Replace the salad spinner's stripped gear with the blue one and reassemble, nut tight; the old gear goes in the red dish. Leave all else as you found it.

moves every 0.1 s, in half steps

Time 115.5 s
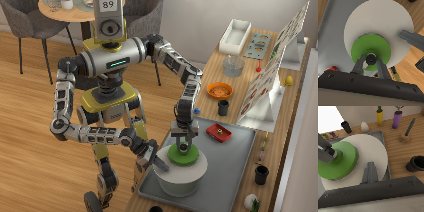C537 R506829571573566481475501403000e396797599 L523819593499600500401499485036e534777663

L501502498500390500500
L501500498500390500500
L500500500502388501500
L500502500502388501500
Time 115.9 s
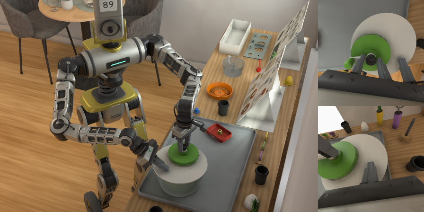C537 R506829571573566481475501403000e396797599 L523819593499600500444500417036e534778663

L501502498501390498500
L501502498501390498500
L500502500502390501500
L500500500502390501500
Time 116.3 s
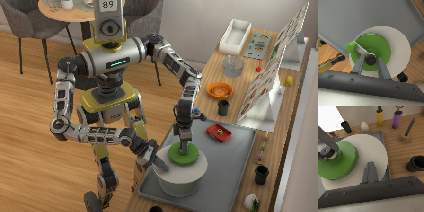C537 R506829571573566481475501403000e396797599 L523820593500600500523500403036e533779663

L501500498500396500464
L501502498500432500500
L502502501500478500500
L500502500500534500500e500502500
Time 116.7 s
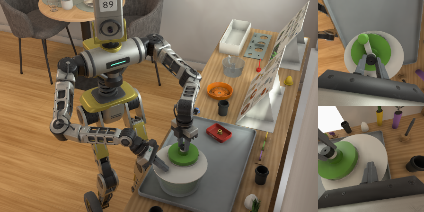C537 R506829571573566481475501403000e396797599 L523819593500600500567500425027e533780663

L500502500500580500500
L501502498500600500500
L501502498500602500500
L503502499500602500500
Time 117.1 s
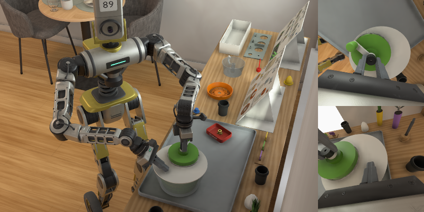C537 R506829571573566481475500403000e396797599 L523820593500600501507501400027e533779663

L503502499499602502500
L501502498499602502500
L501502498498602499500
L501502498497602501500
